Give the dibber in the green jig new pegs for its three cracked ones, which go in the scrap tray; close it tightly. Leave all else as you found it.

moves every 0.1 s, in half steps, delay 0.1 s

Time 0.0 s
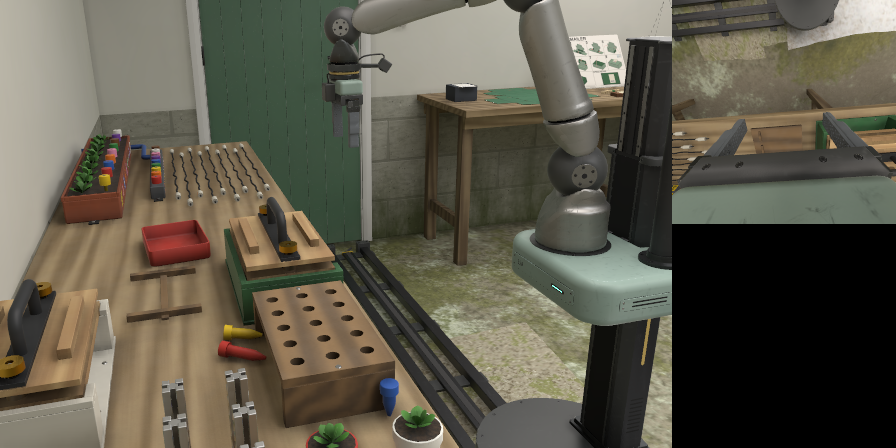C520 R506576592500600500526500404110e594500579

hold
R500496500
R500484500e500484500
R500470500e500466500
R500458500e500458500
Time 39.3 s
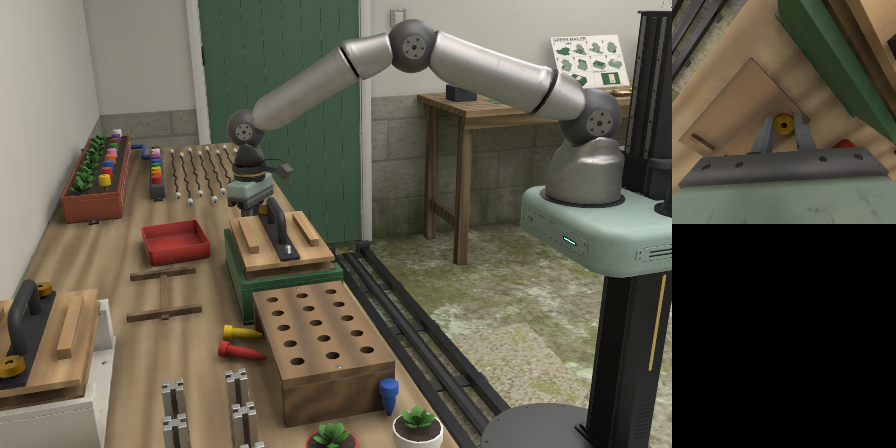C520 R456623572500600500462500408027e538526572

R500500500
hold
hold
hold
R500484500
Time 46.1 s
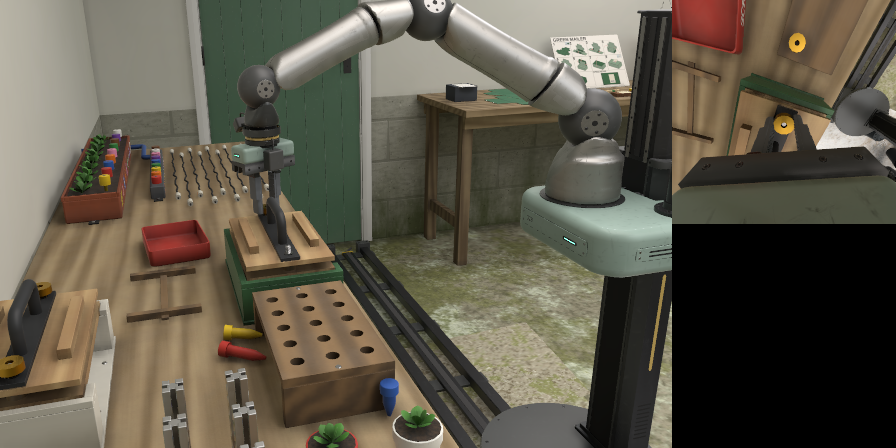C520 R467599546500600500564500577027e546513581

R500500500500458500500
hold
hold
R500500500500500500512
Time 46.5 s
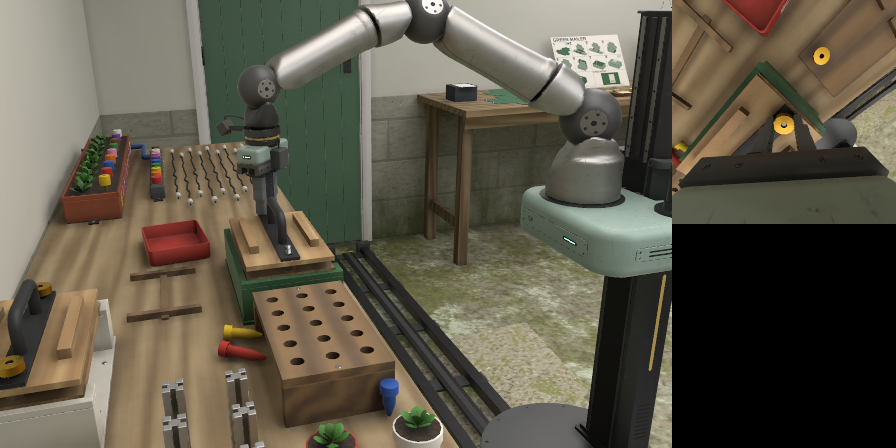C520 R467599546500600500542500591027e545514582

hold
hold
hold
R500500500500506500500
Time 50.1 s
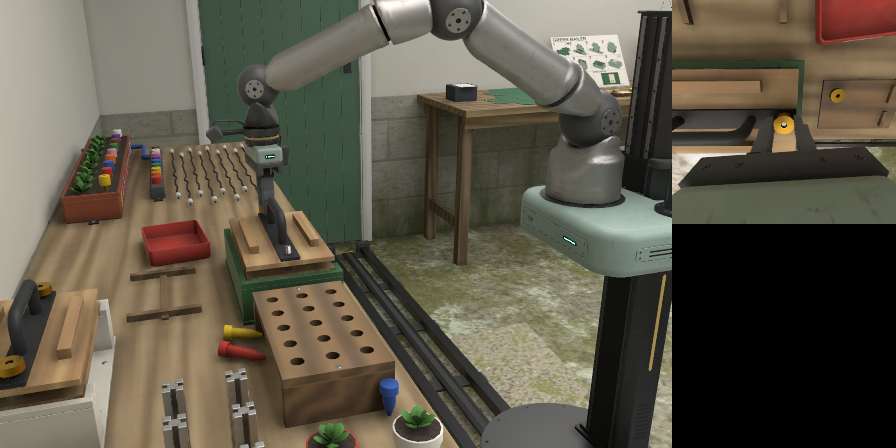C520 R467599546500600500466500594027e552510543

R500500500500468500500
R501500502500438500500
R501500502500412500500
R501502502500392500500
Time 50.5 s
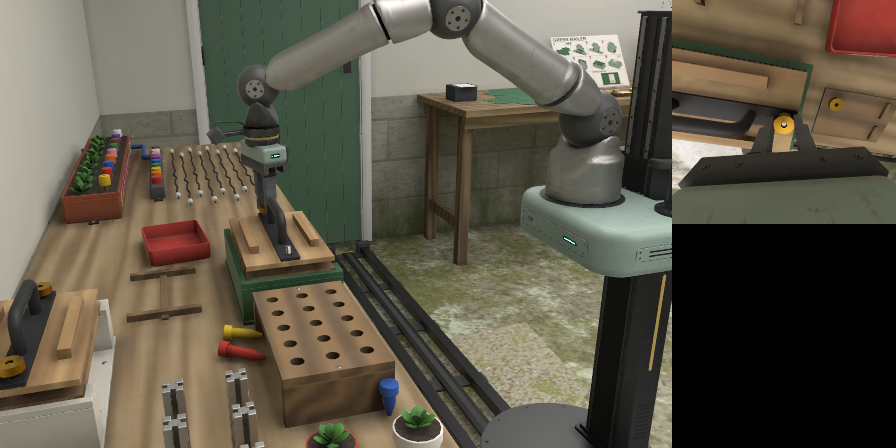C520 R467599546500600500437500578027e552509546

R501502502500384500500
R500502500500384500500
R498502501500382500500
R498500501500382500500
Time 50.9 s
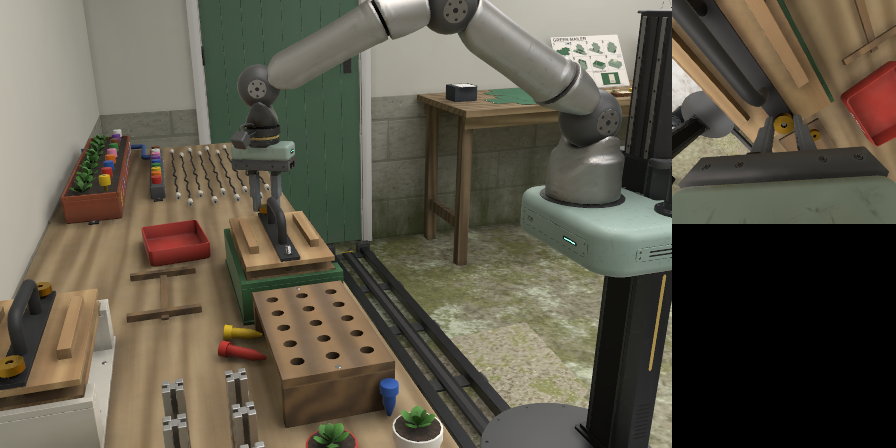C520 R467599546500600500400500501027e551507552

R498500501499384498500e493498539
R498500501499384498500
R498500501500382500500
R498500501500382500500
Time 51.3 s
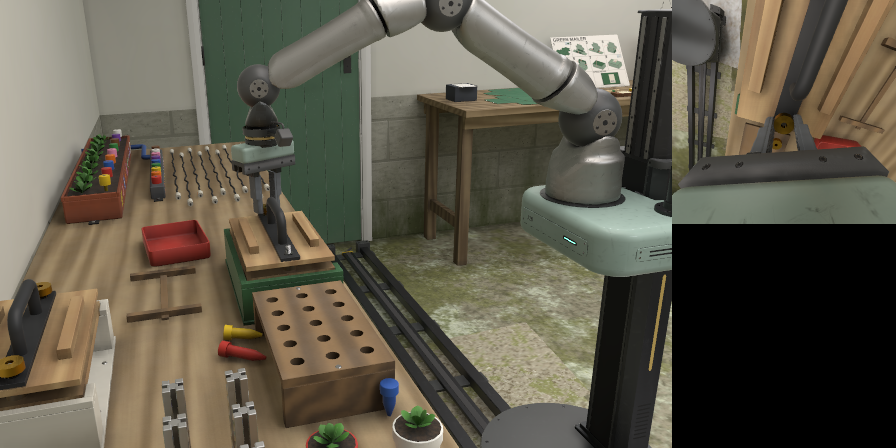C520 R467599546500600500437500422027e550507559

R498500501500384500500
R498500501500384500500
R500500500500382500500
R499500498500384500500
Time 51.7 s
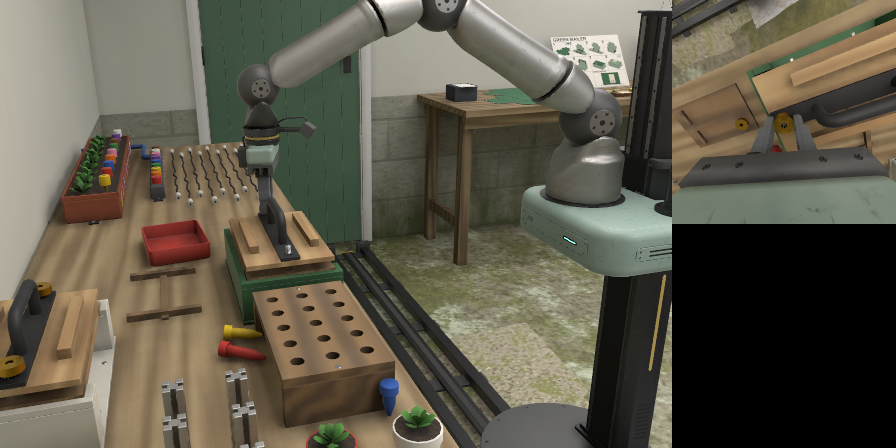C520 R467599546500600500522500402027e549507566

R499500498500384500500
R499500498497382500500
R500500500499384498500
R500500500500384500500
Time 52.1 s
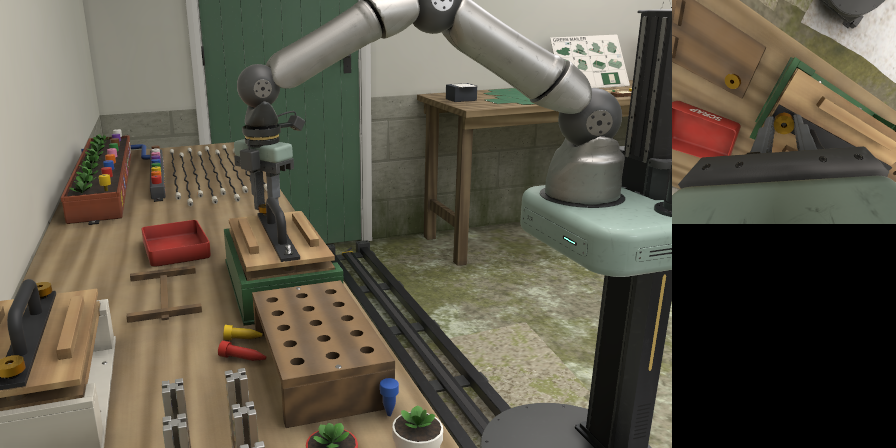C520 R467599546500600500590500456027e548509572

R502500499500384500500e494512533
R502500499499384498500
R500500497499382498500
R500500497499386498500
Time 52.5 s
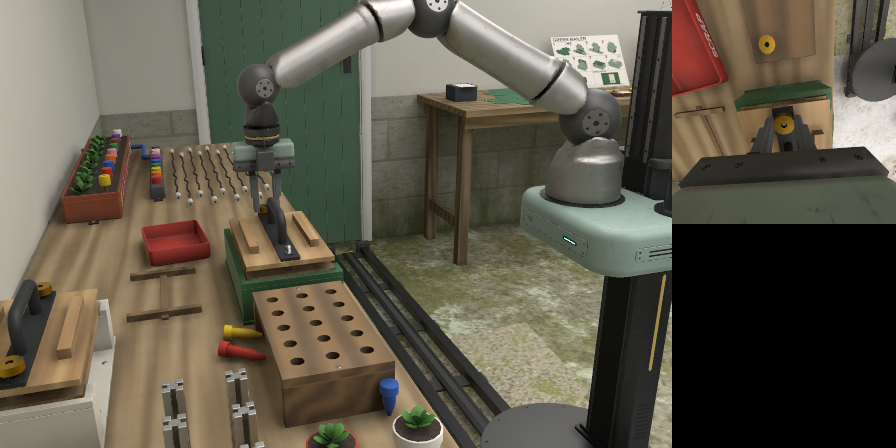C520 R467599546500600500591500542027e546512578

R500500500499402498500
R500500500500424500500
R500500500500456500500
hold
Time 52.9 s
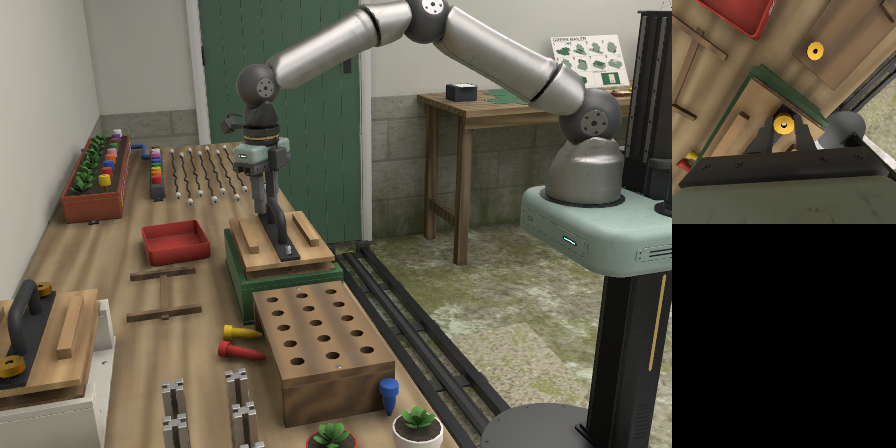C520 R467599546500600500545500589027e545514582

hold
hold
R500500500500500500512
hold
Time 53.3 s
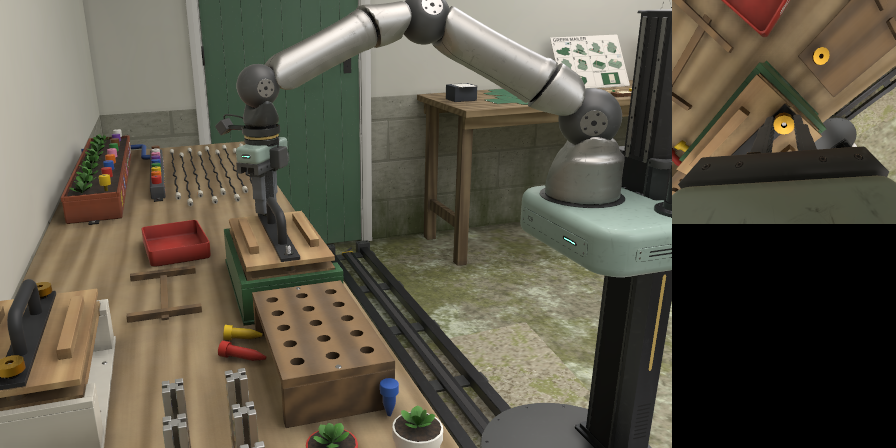C520 R467599546500600500542500591033e545514582

hold
hold
R500500500500518500500
R500502500500548500500
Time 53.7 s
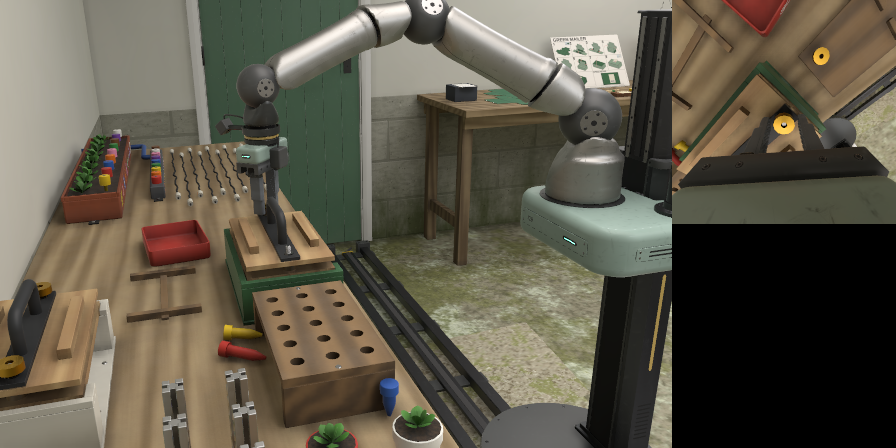C520 R467599546500600501547500588039e545514581

R502500499500576500500
R500500500500600500500
R500500500500612500500
R500500500500616500500
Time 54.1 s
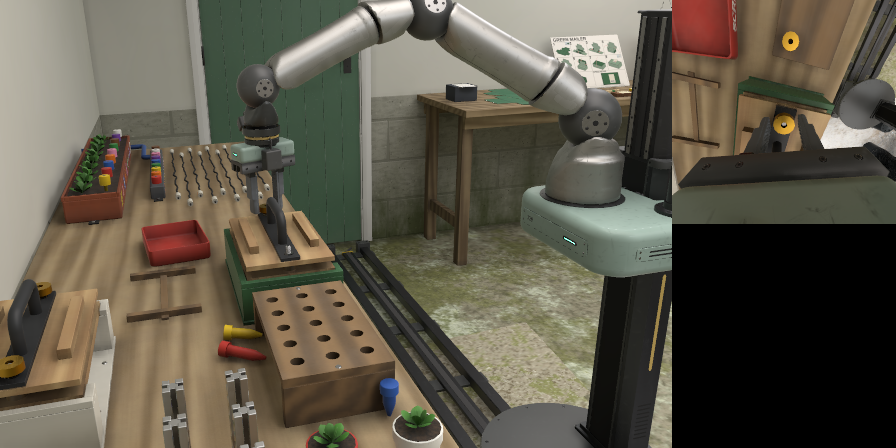C520 R467599546500600500589500546039e546512578

R500498500500616500500
R500500500500616500500e506492479
R500502500500616500500
R500500500500618500500
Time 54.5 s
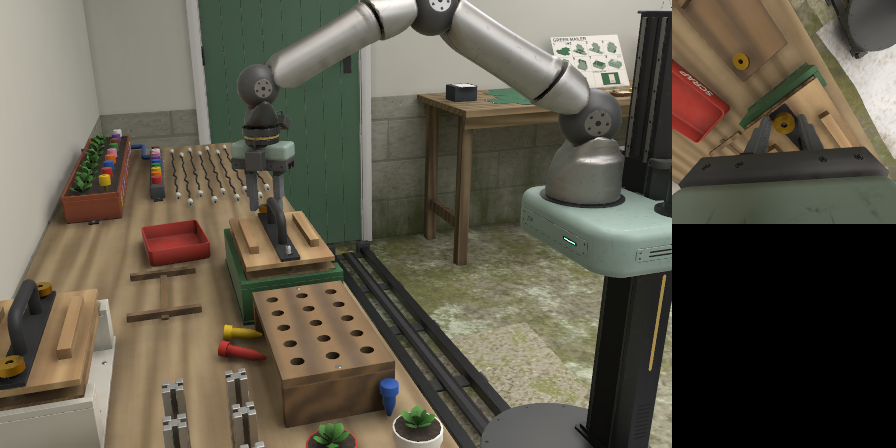C520 R467599546500600500592500460039e547509572

R500498500500618500500
R500500500500616500500
R500500500502616499500
R500500500502616499500
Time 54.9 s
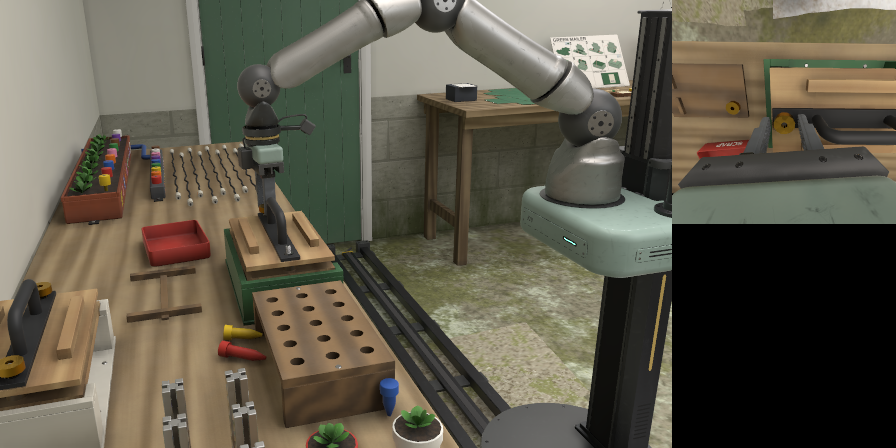C520 R467599546500600500514500401039e549507564

R500500500500616500500
R500500500500616500500
R500500500500616500500
R500500500500616500500
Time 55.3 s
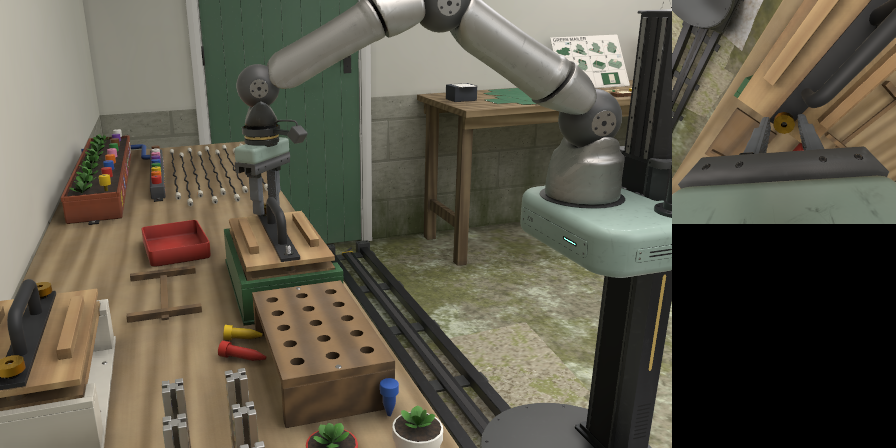C520 R467599546500600500440500420039e550507559

R501500502500618500500
R500500500500616500500e504500476
R500500500500616500500
R500500500500616500500
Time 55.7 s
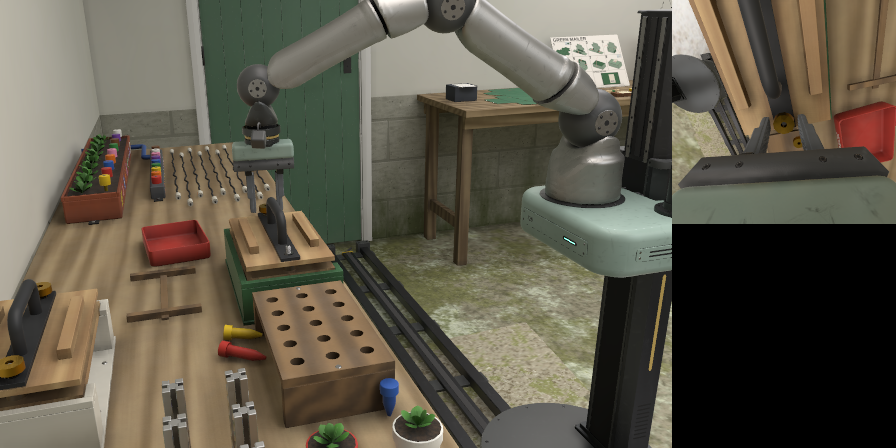C520 R467598546500600500400500508039e551507552

R500500500502616499500
R500500500502616499500
R500502500501608502500
R500500500501590502500
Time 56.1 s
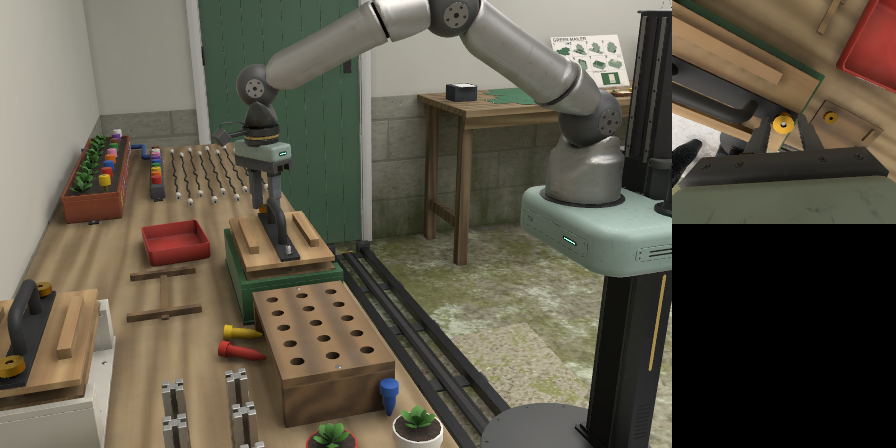C520 R467599546500600500434500575039e551509547

R500500500500560500500
R500500500500526500500
R500500500500506500484
R500500500
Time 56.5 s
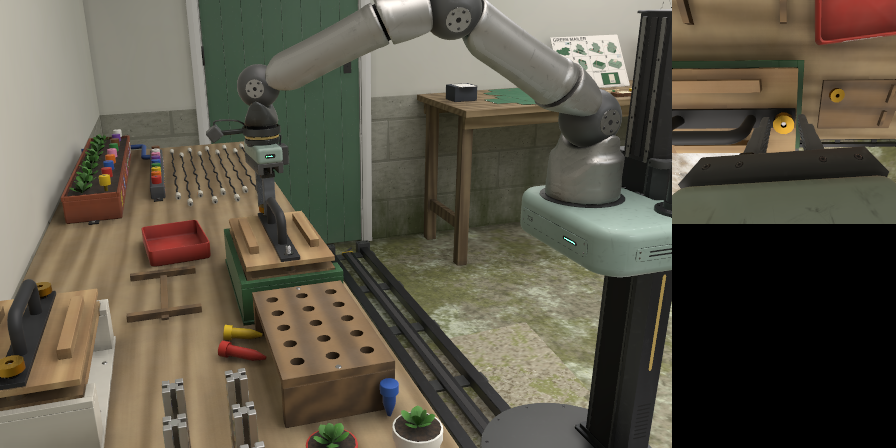C520 R467599546500600500466500594039e552510543

hold
hold
R501500502500482500500
R501500502500452500495
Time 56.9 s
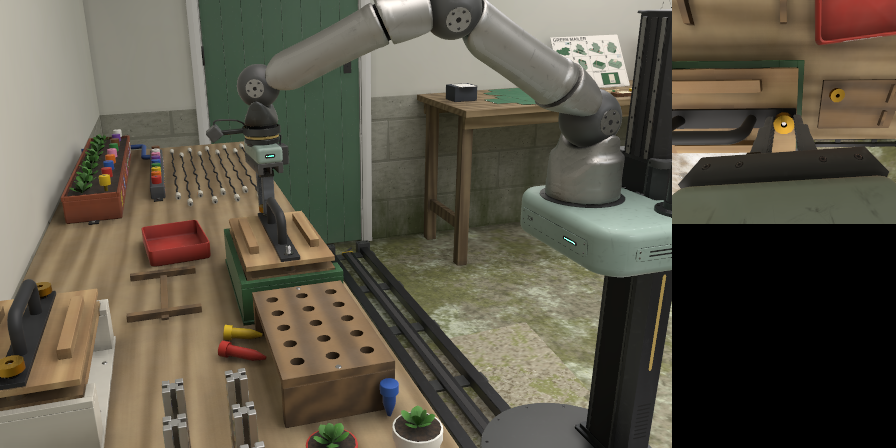C520 R467598546500600500461500592027e552509543

R501500502500424500500
R500500500500400500500
R500500500500386500500
R500500500500382500500
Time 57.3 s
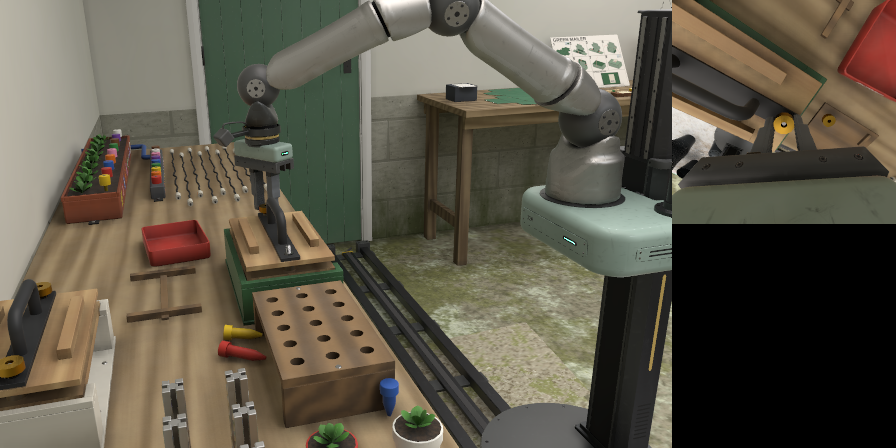C520 R467598546500600500416500554027e552508547

R498500501500382500500
R498500501500384500500
R498500501500384500500e495498538
R500500500500382500500
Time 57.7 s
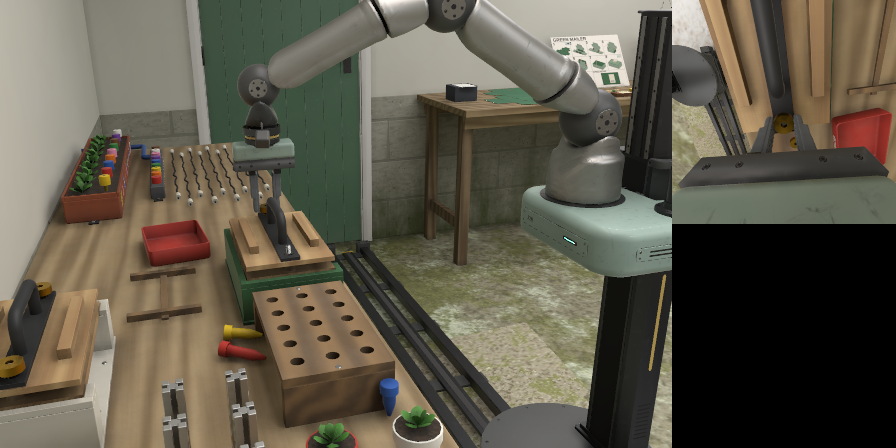C520 R467598546500600500405500468027e551507553

R498500501499384498500
R500500500499384498500
R500500500500384500500
R500500500500384500500
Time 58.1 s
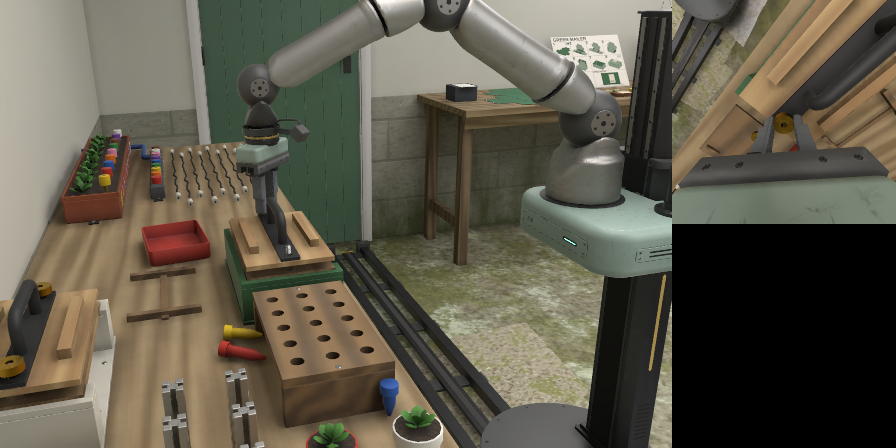C520 R467598546500600500467500406027e550507560

R500500500500384500500
R500500500500384500500
R500500500500382500500
R500500500500382500500
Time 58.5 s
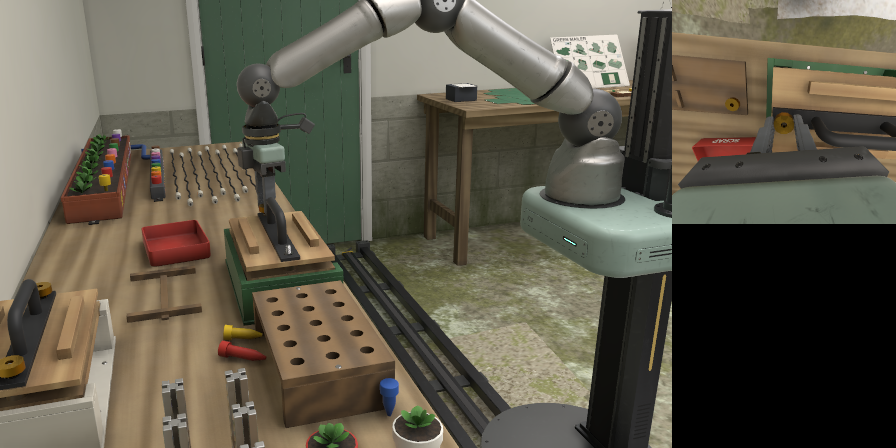C520 R467598546500600500562500421027e548508568

R500500500500384500500
R500500500500384500500
R500500500500382500500
R500500500500384500500
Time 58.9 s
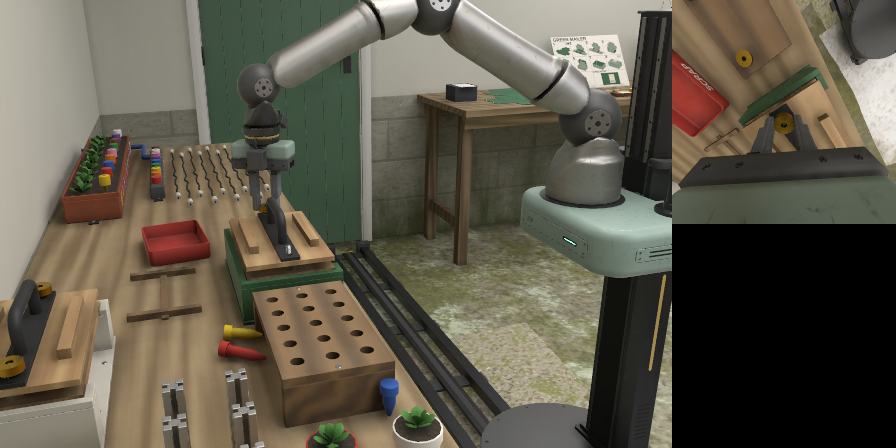C520 R467598546500600500600500499027e547510574

R500500500500384500500
R500500500500384500500e491516533
R500500500500392500500
R500500500500410500500
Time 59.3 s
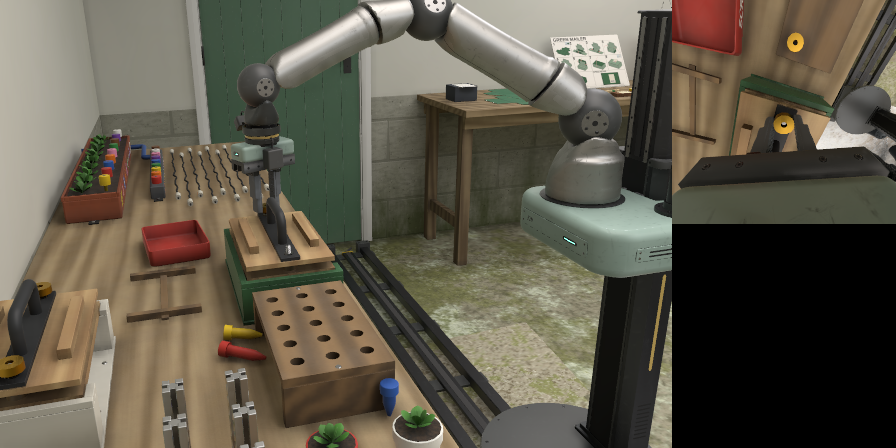C520 R467598546500600500565500576027e546513581

R500500500500440500500
R500500500499474498500
hold
R500500500500500500500
